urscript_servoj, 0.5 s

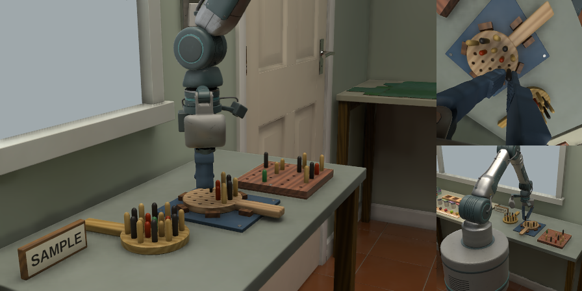R joints 3 52 92 0 35 -29, 625 -29 891, -1 0 -100, -44 90 1, 8. Torso joints 282. Base. Camera 235 839 1200, 37 -90 -25, -93 -38 -2
servoj([0.0500, 0.9134, 1.6141, 0.0067, 0.6165, -0.5107])
rq_move(231)
set_torso([0.282])
set_base([0.000, 0.000, 0.0000])

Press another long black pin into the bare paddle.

servoj([0.0528, 0.9445, 1.6105, 0.0063, 0.5861, -0.5141])
rq_move(254)
set_base([0.000, 0.000, 0.0002])
